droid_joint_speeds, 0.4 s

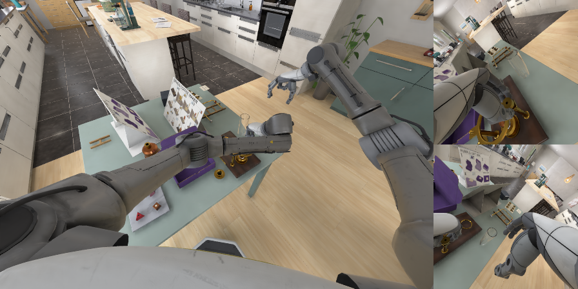R joints 62 40 -33 76 77 -77 -20, 783 -199 335, 0 0 -100, 55 84 0, 74, tips 11 6 134, 25 96 136, 7 96 135, -11 43 72. L joints 62 -2 -68 68 22 -105 113, 657 -112 157, 0 0 -100, -76 -65 0, 21, tips 15 -30 135, 26 -67 136, 7 -67 136, -11 -43 71. Torso joints 824. Base. Camera 133 9 737, 62 9 -78, 14 -99 0

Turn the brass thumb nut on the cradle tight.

[0.00, 0.00, 0.00, 0.00, 0.00, 0.00, 0.00, 0.29, 0.000, 0.000, 0.000, 0.000, 0.000, 0.000, 0.000, 0.000, 0.000, 0.000, 0.000, 0.000, -0.02, 0.62, -0.28, 0.78, 0.08, 0.98, -1.18, 0.96, 0.006, -0.055, -0.016, -0.004, 0.011, -0.007, -0.002, 0.026, -0.011, 0.000, 0.001, -0.007, -0.004, 0.000, 0.000, 0.000]
